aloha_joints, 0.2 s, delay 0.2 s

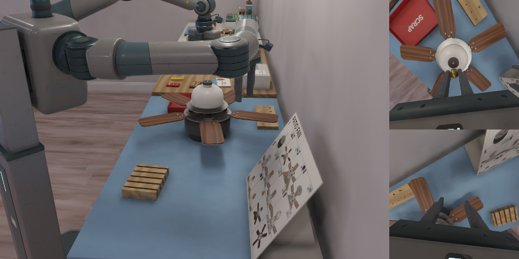R joints 96 59 -91 98 -87 94 121, 606 -403 258, 0 0 -100, -99 -15 0, 66. L joints 115 -12 -117 64 -53 75 77, 620 -167 301, -1 0 -100, 21 -98 0, 25. Torso joints 714. Base. Camera -436 -1312 771, 59 68 -43, 75 -66 -1
[2.006, -0.204, -2.041, 1.118, -0.918, 1.311, 1.342, 0.19, 1.680, 1.021, -1.590, 1.712, -1.510, 1.633, 2.115, 0.51, 0.714, 0.000, 0.000, 0.000]

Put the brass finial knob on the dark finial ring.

[2.011, -0.209, -2.045, 1.114, -0.916, 1.306, 1.368, 0.00, 1.680, 1.022, -1.590, 1.713, -1.510, 1.633, 2.115, 0.51, 0.714, 0.000, 0.000, 0.000]
